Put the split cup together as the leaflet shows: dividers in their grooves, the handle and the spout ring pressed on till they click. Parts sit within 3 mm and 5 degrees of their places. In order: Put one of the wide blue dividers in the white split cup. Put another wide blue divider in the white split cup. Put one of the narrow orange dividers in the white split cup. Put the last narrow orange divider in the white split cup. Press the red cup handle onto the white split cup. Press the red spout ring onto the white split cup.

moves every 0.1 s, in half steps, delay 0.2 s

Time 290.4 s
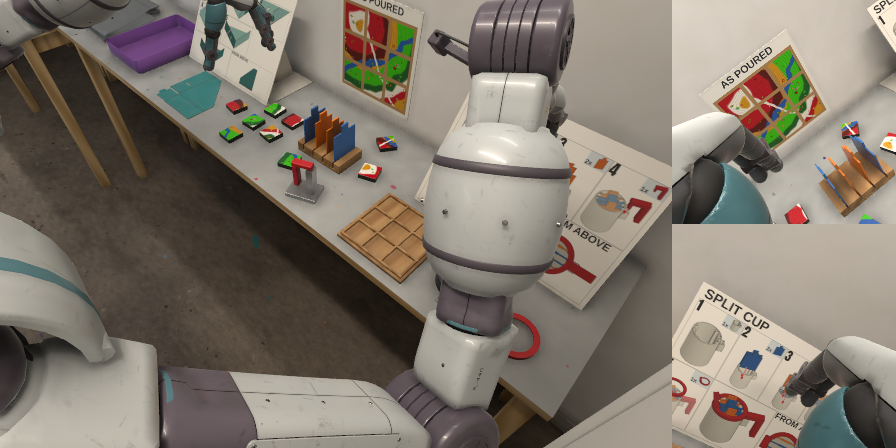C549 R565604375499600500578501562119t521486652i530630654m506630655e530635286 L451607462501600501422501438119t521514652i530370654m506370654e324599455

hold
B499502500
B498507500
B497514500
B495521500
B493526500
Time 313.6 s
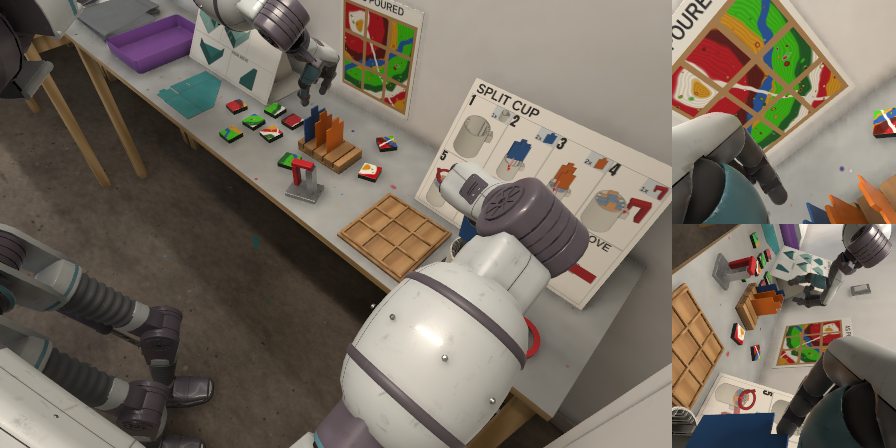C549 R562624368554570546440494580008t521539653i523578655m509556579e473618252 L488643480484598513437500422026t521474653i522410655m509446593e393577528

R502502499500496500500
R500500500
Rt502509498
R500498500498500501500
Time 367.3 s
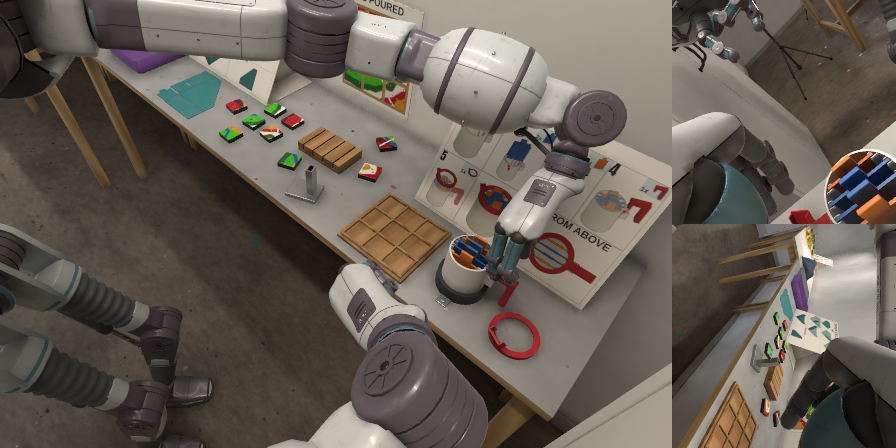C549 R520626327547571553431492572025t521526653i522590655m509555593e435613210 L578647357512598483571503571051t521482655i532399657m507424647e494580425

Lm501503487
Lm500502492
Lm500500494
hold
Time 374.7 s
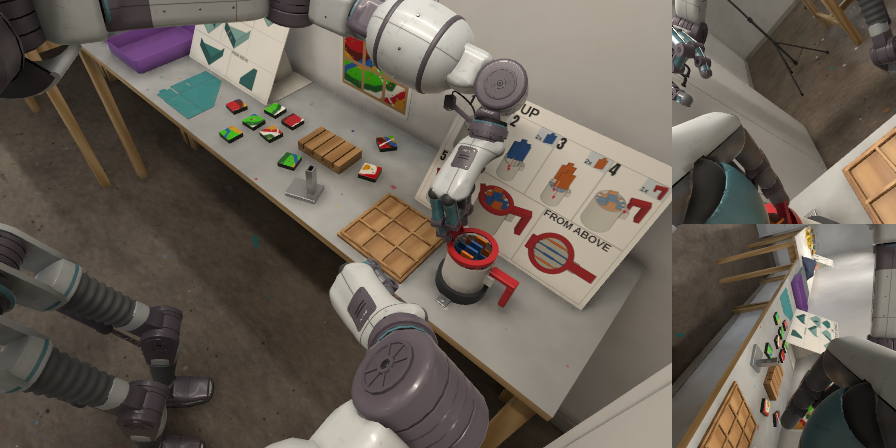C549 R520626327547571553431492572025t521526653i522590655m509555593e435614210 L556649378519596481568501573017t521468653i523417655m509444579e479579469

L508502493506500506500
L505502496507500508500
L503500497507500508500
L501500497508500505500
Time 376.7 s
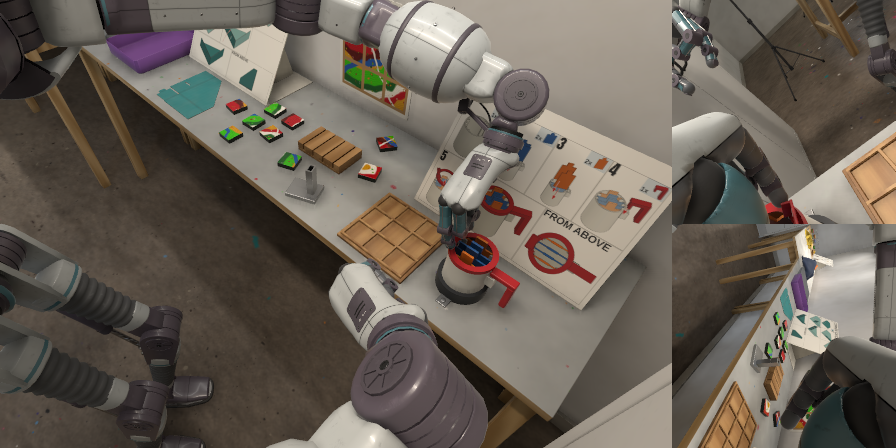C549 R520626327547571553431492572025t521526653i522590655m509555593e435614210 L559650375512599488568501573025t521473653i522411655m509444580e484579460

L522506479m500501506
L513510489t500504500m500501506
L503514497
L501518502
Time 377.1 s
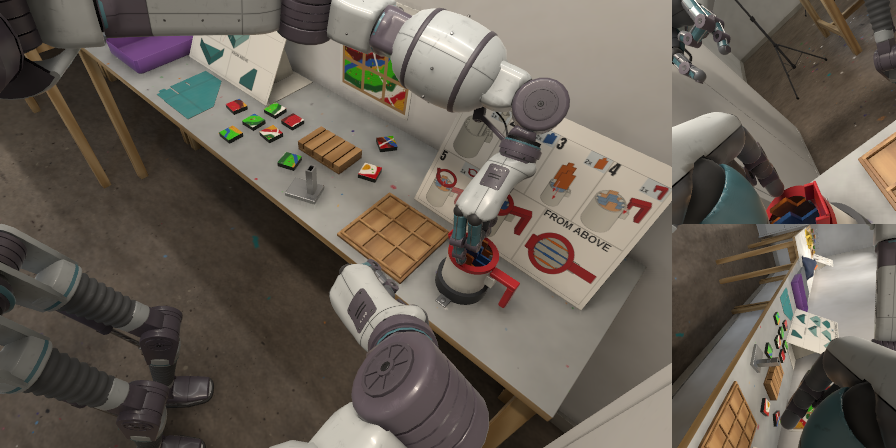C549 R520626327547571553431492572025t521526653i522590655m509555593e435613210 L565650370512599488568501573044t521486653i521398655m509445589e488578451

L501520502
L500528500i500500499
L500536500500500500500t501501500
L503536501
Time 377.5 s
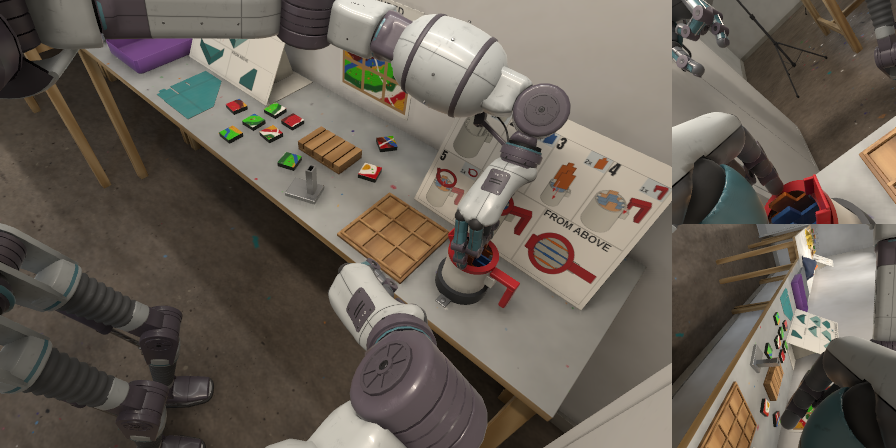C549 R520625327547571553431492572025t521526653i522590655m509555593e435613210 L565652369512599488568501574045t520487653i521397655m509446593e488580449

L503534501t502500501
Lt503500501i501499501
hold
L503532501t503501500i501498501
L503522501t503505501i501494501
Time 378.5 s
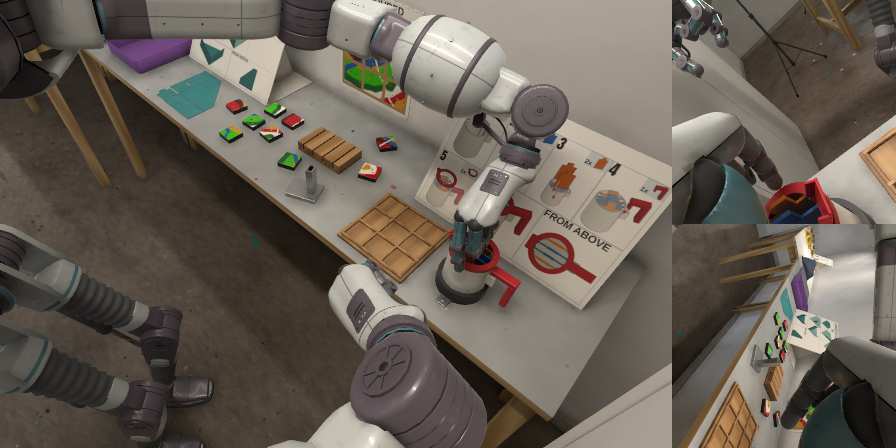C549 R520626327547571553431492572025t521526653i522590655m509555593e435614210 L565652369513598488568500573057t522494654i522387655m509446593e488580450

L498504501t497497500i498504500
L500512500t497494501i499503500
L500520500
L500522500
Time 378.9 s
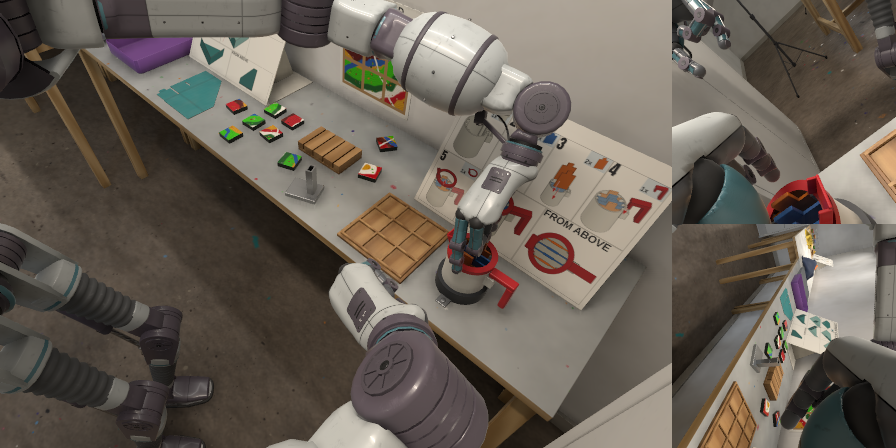C549 R520625327547571553431492572025t521526653i522590655m509555593e435613210 L565651369512598488568501574073t523507652i522380654m509446593e488579450

L500514500
hold
hold
hold
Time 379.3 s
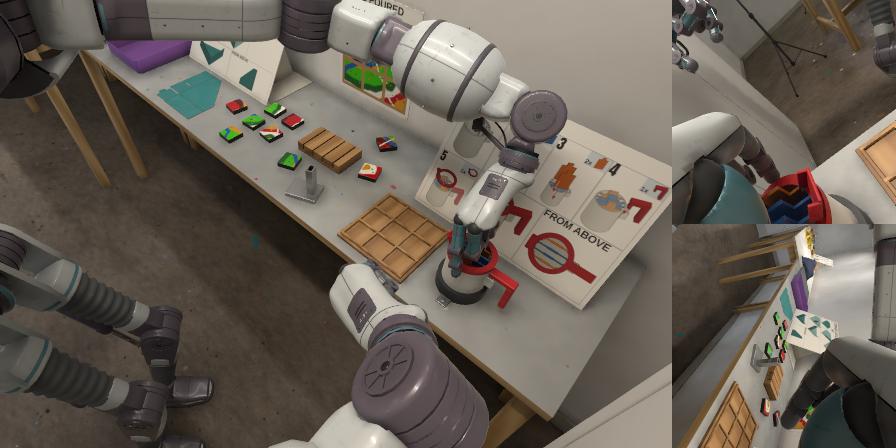C549 R520626327547571553431492572025t521526653i522590655m509555593e435613210 L565655369512599488568501574068t521502653i521382654m509446593e488581449

hold
hold
L500504500
hold
hold
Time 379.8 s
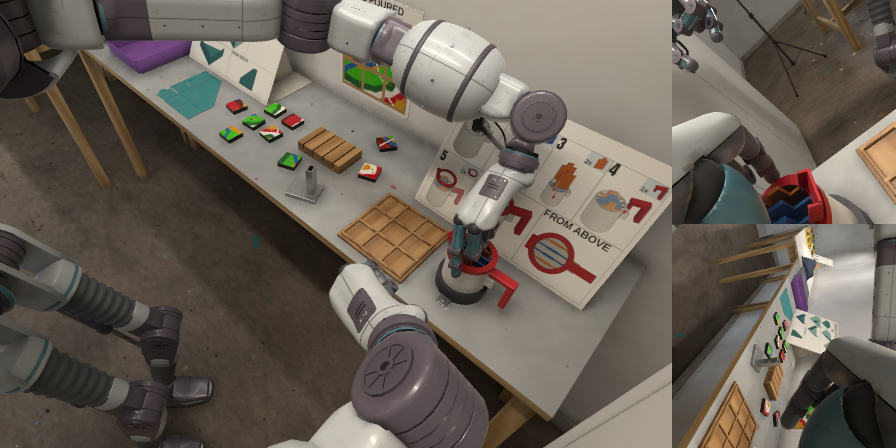C549 R520626327547571553431492572025t521526653i522590655m509555593e435613210 L565655369512599488568501574068t521502653i521382654m509446593e488581449

hold
Lt500497500i500505500
Lt500495500i500507500
Li500507500
Lt500496500i500501500
Lt500499500i500503501
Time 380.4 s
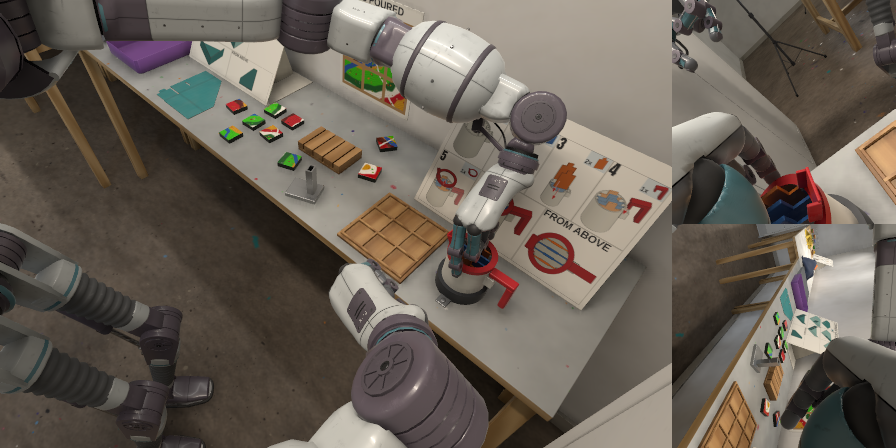C549 R520626327547571553431492572025t521526653i522590655m509555593e435613210 L565655369512599488568501574063t521500653i521386654m509446593e488582449

Lt500491501i500511501m500500499
Lt500482500i501521500m500501496
Lt501475500i502527499
L500498500m500500496
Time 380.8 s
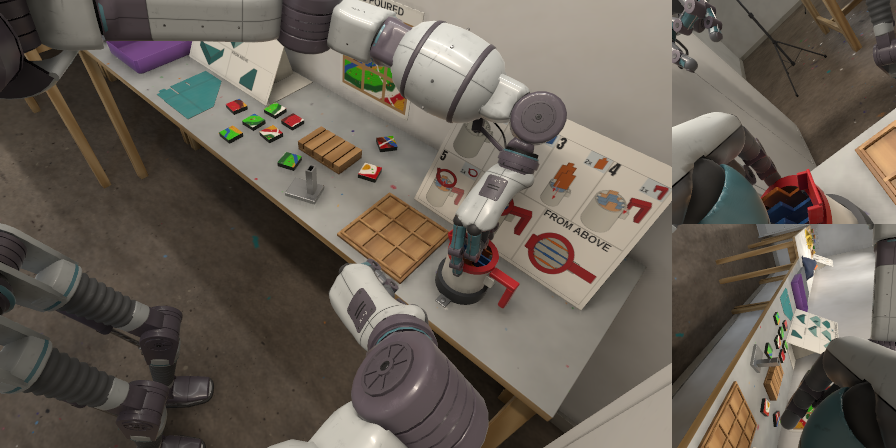C549 R520626327547571553431492572025t521526653i522590655m509555593e435613210 L565655369512599488568501573060t521497653i521389655m509446593e488582449

L500492500t501475500m500500496
L500490500t501475499m500500496
L500492500m500500496
hold
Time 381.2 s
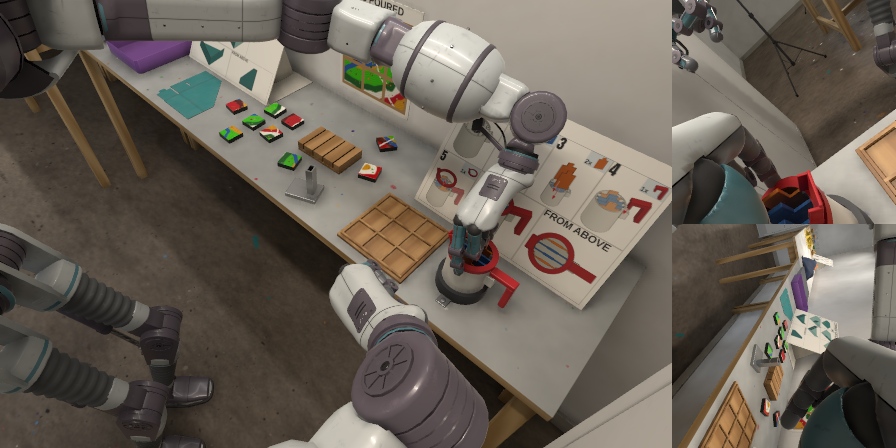C549 R520626327547571553431492572025t521526653i522590655m509555593e435613210 L565655369512599488568501574058t522497654i521391655m509446587e488581449

Lm500500496
hold
L500502500t500487500i501513500m500500499
L500508500t500500501i500501500m500500502
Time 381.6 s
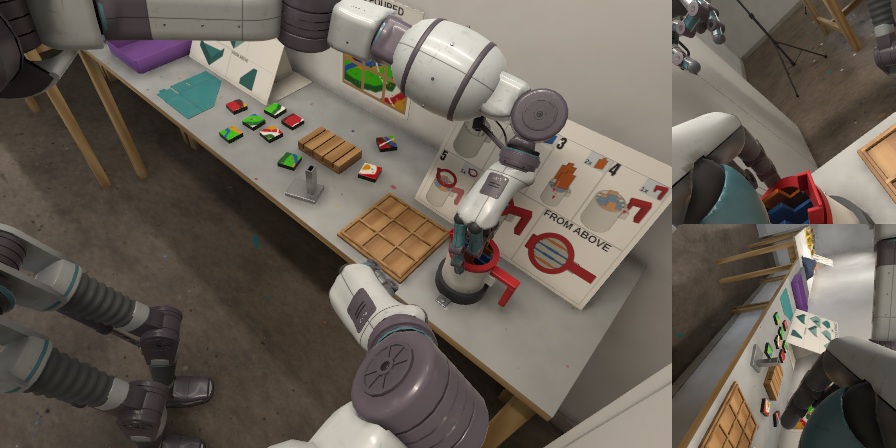C549 R520626327547571553431492572025t521526653i522590655m509555593e435613210 L565654369512599488568501574058t522496653i521391655m509446583e488581450

L498512501t500501500i500499500
L498508501
L501504502t500500499i500499500
Lt500501500i500499500
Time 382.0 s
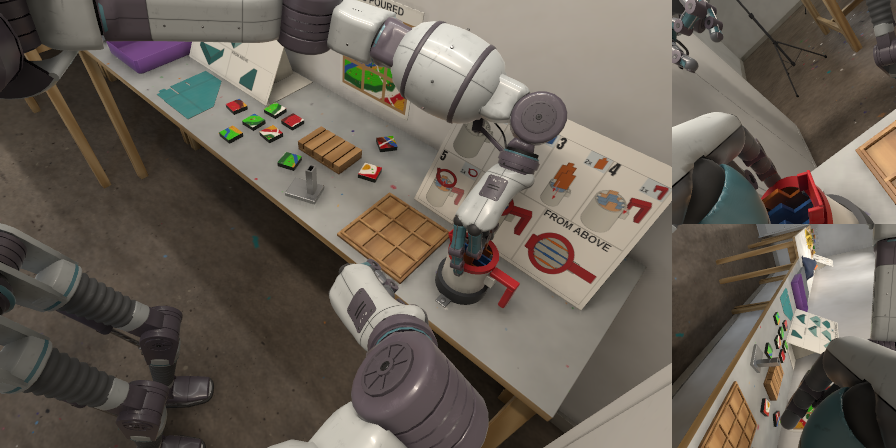C549 R520626327547571553431492572025t521526653i522590655m509555593e435613210 L565656369512599488568501573060t522498654i521389654m509446583e488582449

L500490500t500505500i500495500m500500501
L500468500t500508500i501490500m500500505e502478506
L498446501t500508500i501489500m500500507e502466512
L494432500t500504500i500494500m500500507e500462517
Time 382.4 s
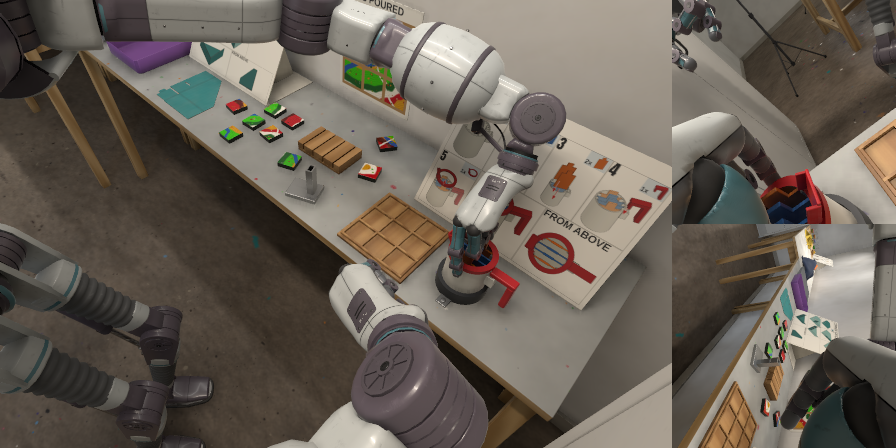C549 R520626327547571553431492572025t521526653i522590655m509555593e435613210 L565655369512599488568501574063t522500653i521387654m509446584e488582449

L486430503i500499500e495466523
L478436504m500500502e493468528
L472450506m500499501e490474531
L470466506
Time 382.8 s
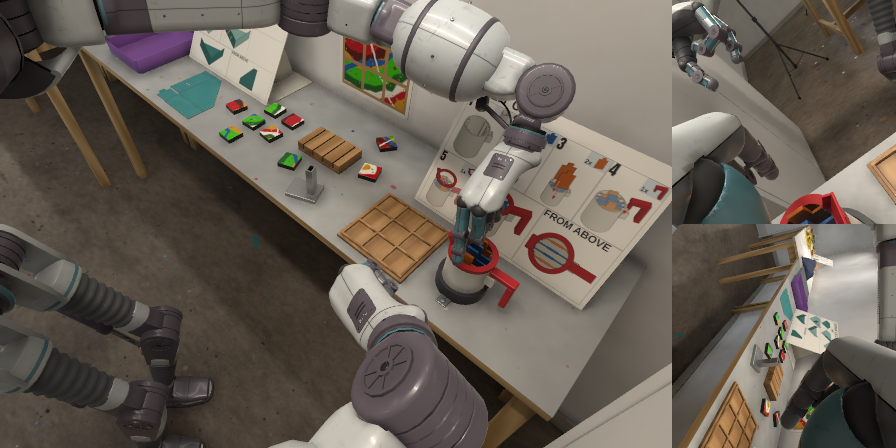C549 R520626327547571553431492572025t521526653i522590655m509555593e435613210 L564642369513598488568500574076t521507653i521377655m509446591e487574453

L479474506m500500501
hold
hold
hold
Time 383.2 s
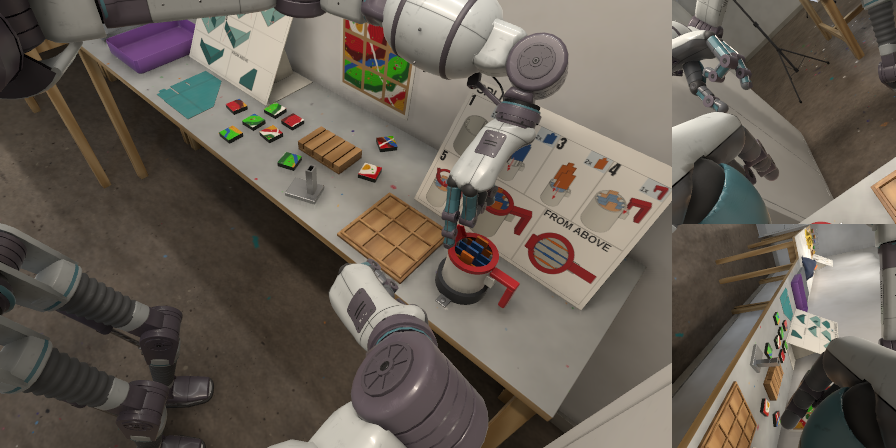C549 R520626327547571553431492572025t521526653i522590655m509555593e435613210 L558633371513598488568500574075t521507653i521377655m509445592e485570460

hold
hold
hold
hold
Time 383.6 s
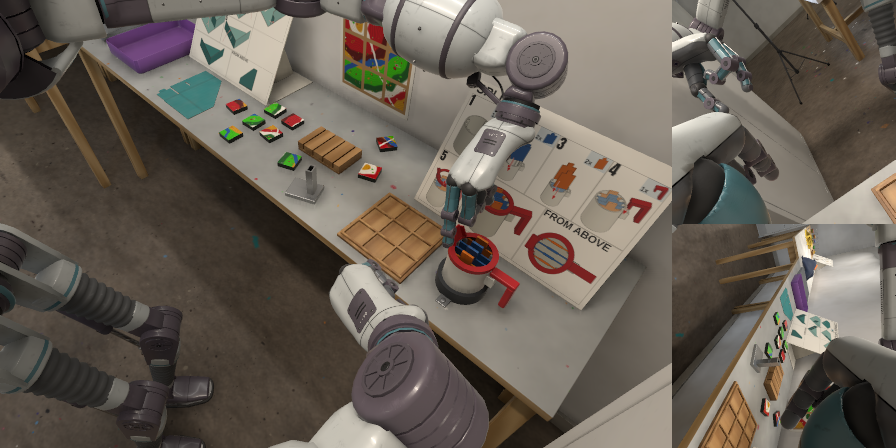C549 R520626327547571553431492572025t521526653i522590655m509555593e435613210 L558633371512599488568501574075t521507653i521377655m509446593e485570460

hold
L500500500
hold
hold
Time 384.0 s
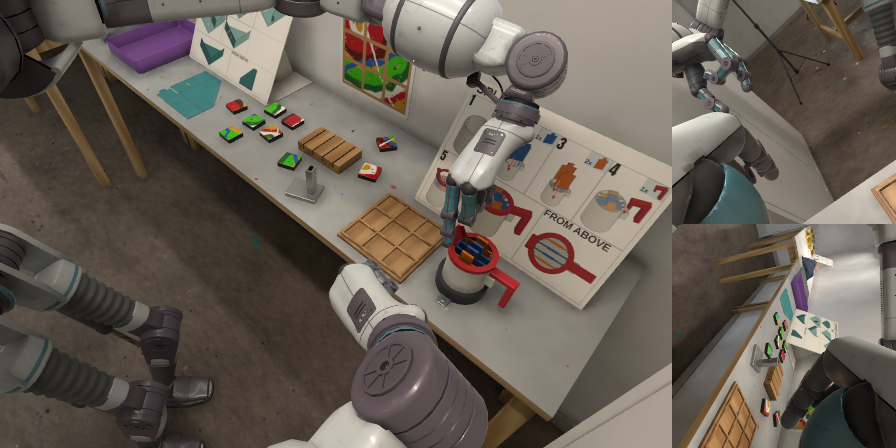C549 R520626327547571553431492572025t521526653i522590655m509555593e435613210 L558633371512599488568501574075t521507653i521377655m509446593e485570460

hold
hold
hold
hold
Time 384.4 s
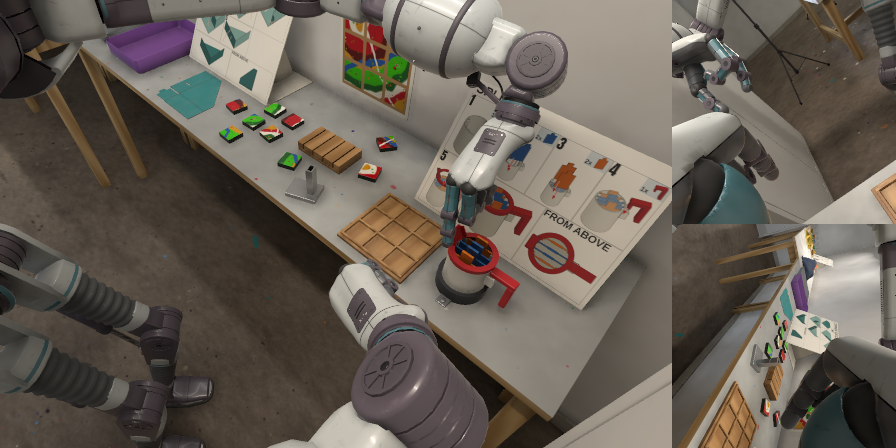C549 R520626327547571553431492572025t521526653i522590655m509555593e435613210 L558633371512599488568501574075t521507653i521377655m509446593e485570460

done
